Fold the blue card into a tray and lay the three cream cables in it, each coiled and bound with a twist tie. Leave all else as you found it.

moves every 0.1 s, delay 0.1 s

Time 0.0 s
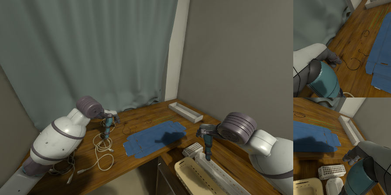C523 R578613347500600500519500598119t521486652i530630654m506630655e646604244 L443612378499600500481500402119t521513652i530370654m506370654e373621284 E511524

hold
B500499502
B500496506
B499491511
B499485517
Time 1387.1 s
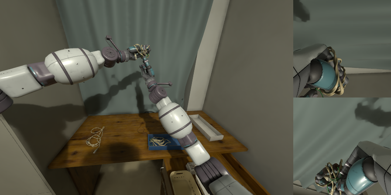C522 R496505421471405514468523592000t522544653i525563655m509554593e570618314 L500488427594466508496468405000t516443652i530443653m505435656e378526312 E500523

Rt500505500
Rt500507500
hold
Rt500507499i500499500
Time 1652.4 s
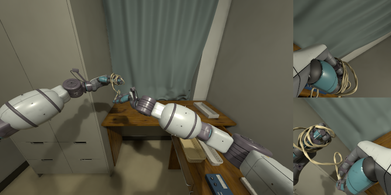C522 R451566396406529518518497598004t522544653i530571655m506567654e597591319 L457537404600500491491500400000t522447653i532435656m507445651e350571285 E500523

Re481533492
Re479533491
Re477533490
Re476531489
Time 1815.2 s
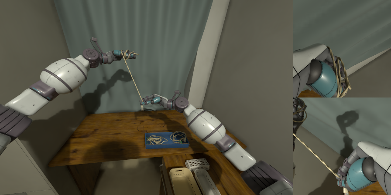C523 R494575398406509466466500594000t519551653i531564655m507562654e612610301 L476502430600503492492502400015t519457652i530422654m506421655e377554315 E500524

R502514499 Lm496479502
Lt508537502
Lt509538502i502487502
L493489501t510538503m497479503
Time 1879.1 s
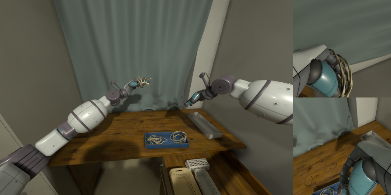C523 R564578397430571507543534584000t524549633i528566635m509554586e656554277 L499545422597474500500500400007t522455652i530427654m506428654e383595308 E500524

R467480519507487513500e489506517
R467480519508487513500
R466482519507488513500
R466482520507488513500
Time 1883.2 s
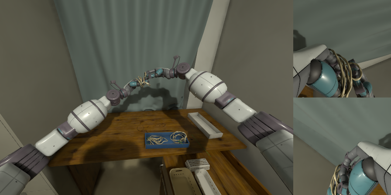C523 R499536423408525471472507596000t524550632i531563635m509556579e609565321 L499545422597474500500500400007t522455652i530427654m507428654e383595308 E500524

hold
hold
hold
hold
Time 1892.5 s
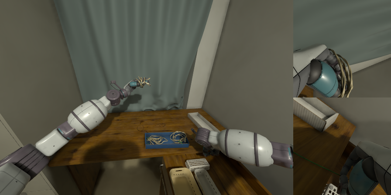C523 R614669371501600499599499516000t524549634i528565636m509555593e650573281 L499545422597474500500500400007t522455652i530427654m507428654e383595308 E500524

Rt500502498i500497498
Rt501505496i501494496m500500497
Rt501508495i502492495m500499496
Ri502492495
Rm500500496
Rm500500496
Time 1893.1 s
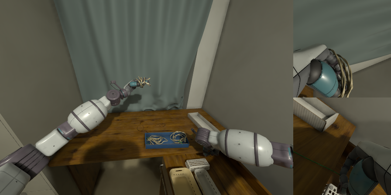C523 R614669371501600499599499516000t525550634i529565636m509554590e650573281 L499545422597474500500500400007t522455652i530427654m507428654e383595308 E500524

Rm500500496
Rm500500496
Rm500500496
Rm500500496
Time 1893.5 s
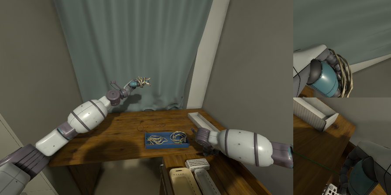C523 R614669371501600499599499516000t525550634i529565636m509554585e650573281 L499545422597474500500500400007t522455652i530427654m507428654e383595308 E500524

R500499500m500500496
R500494500m500501497
R500488500
R500481500m500501499e503490498
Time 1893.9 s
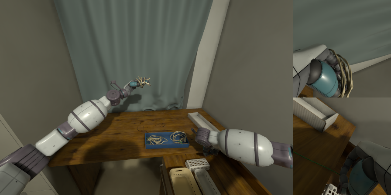C523 R614668371501600499599499516000t525550634i529565636m509554580e650572281 L499545422597474500500500400007t522455652i530427654m507428654e383595308 E500524

R500476500e504488498
R500469501e505486497
R500465500e506487495
R500459500e506485494
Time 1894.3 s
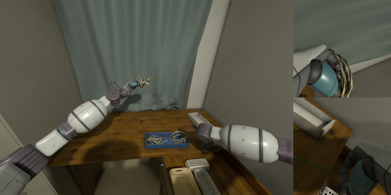C523 R614659371501600500599499516000t525550634i529565636m509555579e652568280 L499546422597474500500500400007t522455652i530427654m507428654e383595308 E500524

R500458500e505485495
R500458500e505485496
R500461500e504486497
R500475500
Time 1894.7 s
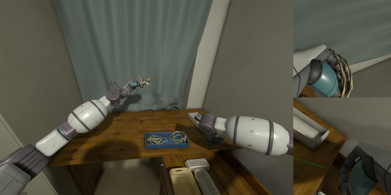C523 R614641371501600500599500516000t525550634i529565636m509555579e654562278 L499545422597474500500500400007t522455652i530427654m507428654e383595308 E500524

hold
hold
hold
hold
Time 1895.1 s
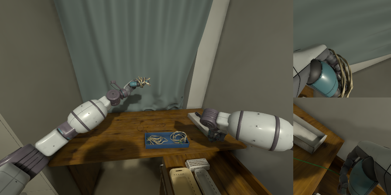C523 R614635371501600499599500516000t525550634i529565636m509555579e655559277 L499545422597474500500500400007t522455652i530427654m507428654e383595308 E500524

hold
R500500500
hold
hold
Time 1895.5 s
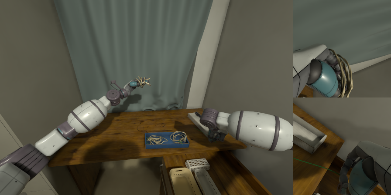C523 R614635371501600499599500516000t525550634i529565636m509555579e655559277 L499545422597474500500500400007t522455652i530427654m507428654e383595308 E500524

hold
E500507
E500521
E500533
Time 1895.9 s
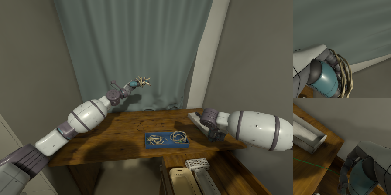C524 R614635371501600499599500516000t525550634i529565636m509555579e655559277 L499545422597474500500500400007t522455652i530427654m507428654e383595308 E500524

E500530
hold
hold
hold
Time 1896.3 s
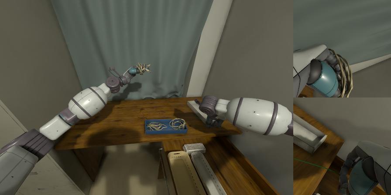C530 R614632371501600499599500516000t525550634i529565636m509555579e655557278 L499543423597474500500500400007t522455652i530427654m507428654e383592309 E500531

hold
hold
hold
hold
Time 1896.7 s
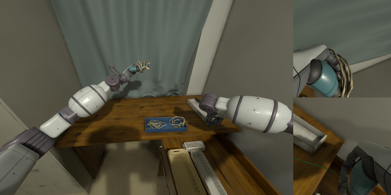C531 R614632371501600499599500516000t525550634i529565636m509555579e655556278 L499542423597474500500500400007t522455652i530427654m507428654e383592309 E500531

hold
hold
hold
hold
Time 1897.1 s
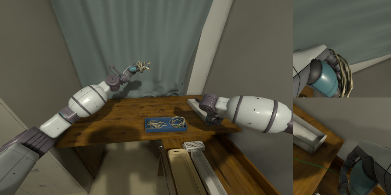C531 R614632371501600499599500516000t525550634i529565636m509555579e655556278 L499542423597474500500500400007t522455652i530427654m507428654e383592309 E500531

hold
hold
hold
hold
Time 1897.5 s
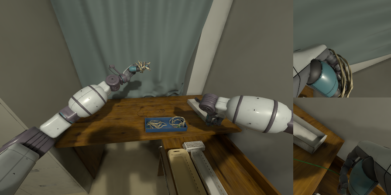C531 R614632371501600499599500516000t525550634i529565636m509555579e655556278 L499542423597474500500500400007t522455652i530427654m507428654e383592309 E500531

hold
hold
R498496501 L499500499
R490480506500496499500 L494503496i500499501
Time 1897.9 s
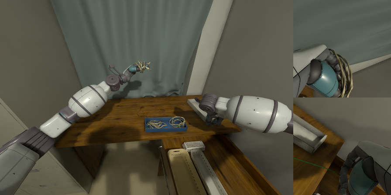C531 R614632371501600499599500516000t525550634i529565636m509555579e655556278 L499542423597474500500500400007t522455652i530427654m507428654e383592309 E500531

R481461511499491498500 L488507492t500507501i500496501m499495501
R475450514498488498500e492483514 L483509490500500499500t499509501i500493501m499492501
R474449514498488498500e491480515 L483510490t500509501i500493500m499491501
R475450514498489498500e490481516 L484509490t499511501i500493500m499491500
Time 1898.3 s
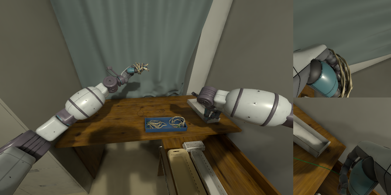C531 R607618375503600498596498526000t525550634i529565636m509555579e653552282 L495545420597474500500500400009t522455652i529425654m506427654e380595305 E500531

R476452513498489498500e489482516 L485510490500501499500t499514502i501493500m499491501
R477451514498488498500e489481515 L486509490t499517502i501492501m499490501
R476450514498488498500e488479516 L487509490t499520503i501491501m499489502
R476451514498488498500e487479516 L486508491501500499500t499523503i501490502m499488502
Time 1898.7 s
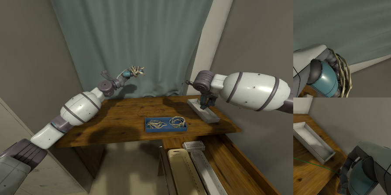C531 R597598381506600496591496542000t525550634i529565636m509555579e648545288 L488549416596473500500500400008t522453651i529424653m506424653e377600299 E500531

R476453514498487497500e487481515 L487508493t499525504i501489502m499488503
R476452515498486497500e486478514 L489505493500500499500t499528503i501489502m499487503
R477453515498485498500e485476513 L492505494t499530503i501489502m499487503
R477454515498485498500 L493505495t499531503i501489502m499486503
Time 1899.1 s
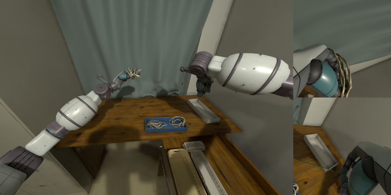C531 R588577387511599495581494559000t525550634i529565636m509555579e643535295 L483551413596472500500501400011t522454651i529422654m506423653e375604294 E500531

R478454515498484497500 L494503496t499533503i502488502
R478456515497483497500 L496504497t499535502m499485502
R478455516498482497500e485478510 L497501499t499536502i502488501m499485502
R478456516498482497500e485478509 L499500499t499537502i501487501
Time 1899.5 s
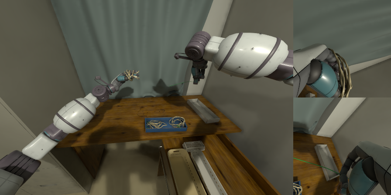C531 R578558393516599494565494576000t525550634i529565636m509555579e636527300 L481554411596471500500500400014t522456652i530422655m506422654e374607292 E500531

R479457515498482497500e484479509 Lt499539501m498483503
R478458515498481497500e483479509 Lt499540501i501485501
R478460515498482497500e482480509 Lt499540501m498482503
R476466515498483497500e481483510 L500501500i501483502m498481503
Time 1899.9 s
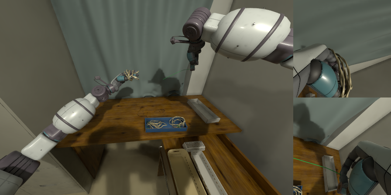C531 R569539400522597495542495591000t525550634i529565636m509555579e629517304 L480553411596471500500500400013t522457652i530423654m506423654e374606292 E500531

R474470515498484497500 Lt499540501i501482502
R472479514498486498500 Li501481502m497480503
R471484513499487498500 Li502480502
R469490512499489498500 Lm497479503
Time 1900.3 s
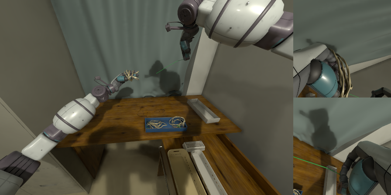C531 R559527406527596497520498598000t525550634i529565636m509555579e620511309 L480554411596471500500500400013t523456651i530424653m506422654e374607292 E500531

R467494511499490498500e478494512 Lt498541502i502479503
R466497511499491499500e477494512 Li502478502m497479502
R468497510499492499500e479495510 Lt498542502i502478502m497478502
R480499506500495499500 Lt499541501
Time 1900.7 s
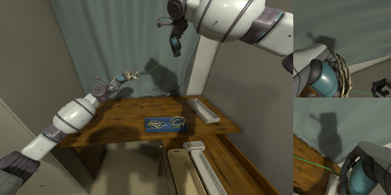C531 R545524411530595499505499600000t525550634i529565636m509555579e610508315 L480554411596471500500500400016t522457652i530421654m506421654e374607292 E500531

R493501502500498500500 L500501500i502479502
Lt500540501m498478503
Li502479501
Lm498477502
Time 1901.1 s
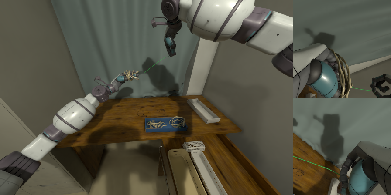C531 R540524413531595500500500600000t525550634i529565636m509555579e607508316 L480554411596471500500500400016t523457652i530420655m506421654e374607292 E500531

Li502479501
L498500500m497478502
R499500500 L499499499t500540501
Lm497477503
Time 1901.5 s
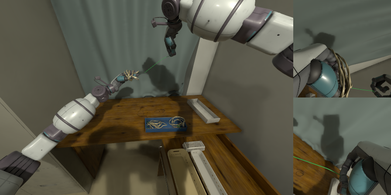C531 R540524413531595500500500600000t525550634i529565636m509555579e607508316 L480554411596471500500500400016t523457652i530420654m506420654e374607292 E500531

R500500500 Lt500540501
Li503478501
Lm497478502
hold
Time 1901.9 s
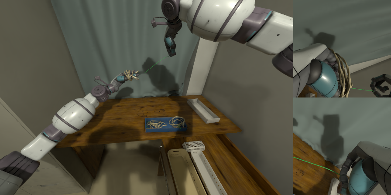C531 R540524413531595500500500600000t525550634i529565636m509555579e607508317 L480553411596471500500500400016t523456652i530420655m506419655e373607292 E500531

hold
hold
hold
Lt499541501i502478502
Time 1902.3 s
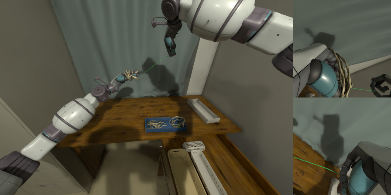C531 R540524413531595500500500600000t525550634i529565636m509555579e607508316 L480553411596471500500500400016t523456652i530420654m506419655e374607292 E500531

hold
hold
Lt498542502
Li502480501
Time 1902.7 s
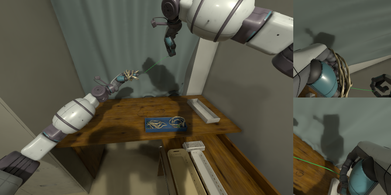C531 R540524413531595500500500600000t525550634i529565636m509555579e607508317 L480553411596471500500500400015t524454650i530418655m506419655e374607292 E500531

Lt497543502m497479501
Lt498544502i502481500
hold
Lt498521503i501497500m499493501
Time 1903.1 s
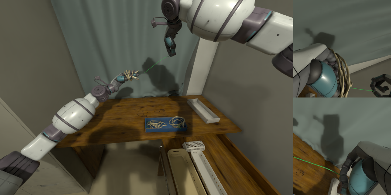C531 R540524413531595500500500600000t525550634i529565636m509555579e607508317 L480553411596471500500500400015t524454650i530418655m506419654e373607292 E500531

Lt498506501i500504499m500501500
Lt499497499i500510498m500504499
Lm500503499
Lt500501501i500504500m500501501
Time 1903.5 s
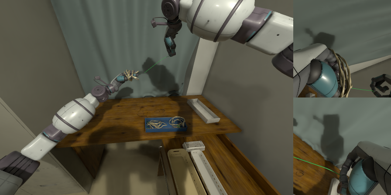C531 R540524413531595500500500600000t525550634i529565636m509555579e607508317 L480553411596471500500500400011t523454651i529423654m506423653e373607292 E500531

Lt500505502
Lt500507502i500499501
Lt499506502
Lm499499501
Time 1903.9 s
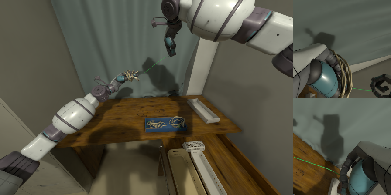C531 R540524413531595500500500600000t525550634i529565636m509555579e607508317 L480553411596471500500500400004t522453651i529429653m507427653e373607292 E500531

hold
hold
Lt500504501i501500501
hold
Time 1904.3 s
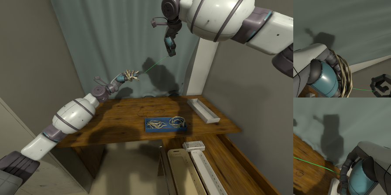C531 R540524413531595500500500600000t525550634i529565636m509555579e607508317 L480553411596471500500500400006t522455652i529429653m506427654e373607292 E500531

R497500499
R491501497
R486501496501501501500 Lm500499501
R484502496
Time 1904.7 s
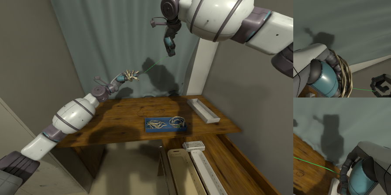C531 R539524413530595500500500600000t525550634i529565636m509555579e606508317 L480553411596471500500500400007t522455652i529428654m506428654e373607292 E500531

R484501495
R484502495501501500500 Lt500503501
R488501496
hold
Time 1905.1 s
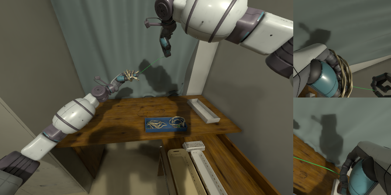C531 R532524411530596501502498600000t525550634i529565636m509555579e603508318 L480553411596471500500500400006t522456652i530429654m506428654e374607292 E500531

R499500500500500501500 L500500500
hold
hold
hold
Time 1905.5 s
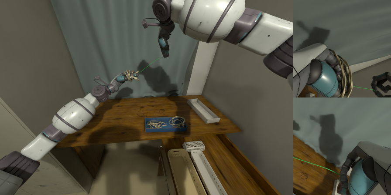C531 R530525410529596501502498600000t525550634i529565636m509555579e603508319 L480553411596471500500500400007t522456652i530429654m506428654e373607292 E500531

hold
hold
hold
hold
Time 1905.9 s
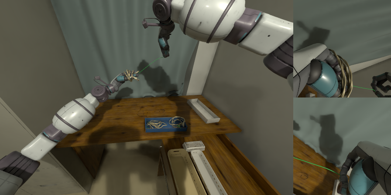C531 R530525410529596501502498600000t525550634i529565636m509555579e603508319 L480553411596471500500500400007t522456652i530429654m506428654e374607292 E500531

hold
hold
hold
R497503500
R494506500500500501500
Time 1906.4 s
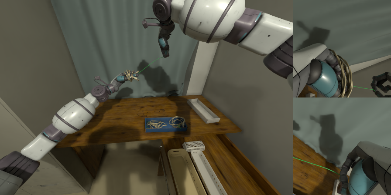C531 R530525410529596501502498600000t525550634i529565636m509555579e603508319 L480553411596471500500500400007t522456652i530429654m506428654e373607292 E500531

R493508500e499501501
R493508500500500501500
R493508499500500502500
R492506499
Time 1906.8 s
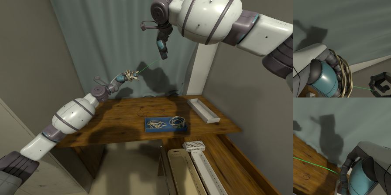C531 R528528410528596501502498600000t525550634i529565636m509555579e602508319 L480553410596471500500500400007t522456652i530429654m506428654e373606291 E500531

R493507499
R492509500500501501500
R492508500
R492507500500500501500
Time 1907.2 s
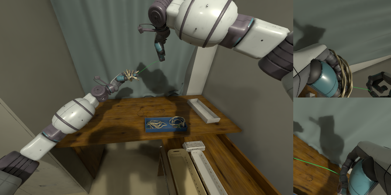C531 R524531410526597501503498600000t525550634i529565636m509555579e601510320 L480553410596471500500500400007t522456652i530429654m506428654e373606291 E500531

R492506500
R492506500
R492506500
R491506499
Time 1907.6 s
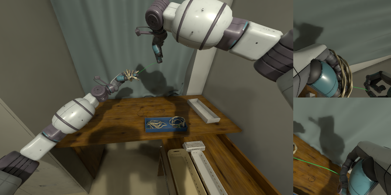C531 R521533410525597501503498600000t525550634i529565636m509555579e599511321 L480553410596471500500500400007t522456652i530429654m506428654e373606291 E500531

R490506499
R490506499500501500500
R491506500
R491506500e495498501
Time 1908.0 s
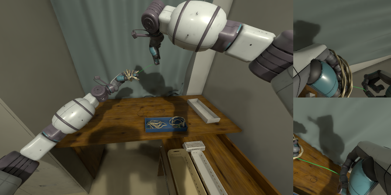C531 R517536410525597501504498600000t525550634i529565636m509555579e597512323 L480553410596471500500500400007t522456652i530429654m506428654e373606291 E500531

R491506500
R491505499501500500500
hold
hold
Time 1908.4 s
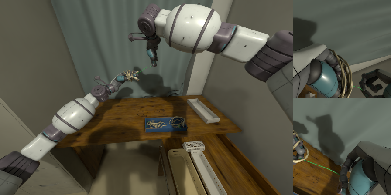C531 R513539410525597502504497600000t525550634i529565636m509555579e595512324 L480553410596471500500500400007t522456652i530429654m506428654e373606292 E500531

hold
R500500500
hold
hold
R500500500497502500500
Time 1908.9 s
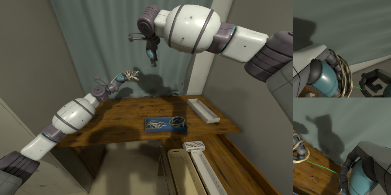C531 R513539410525597502504497600000t525550634i529565636m509555579e594513324 L480553410596471500500500400007t522456652i530429654m506428654e373606292 E500531

R500499500493504500500
R499499500492505500500
R499499501492505500500
R499500500492505500500
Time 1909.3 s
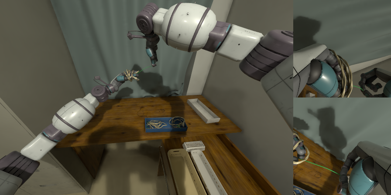C531 R513539409525597492509506599000t525550634i529565636m509555579e591512325 L480553410596471500500500400007t522456652i530429654m506428654e373606291 E500531

R500499500492506500500
R500499500492505500500
R500499500492505499500
R500500500492505499500e484492502
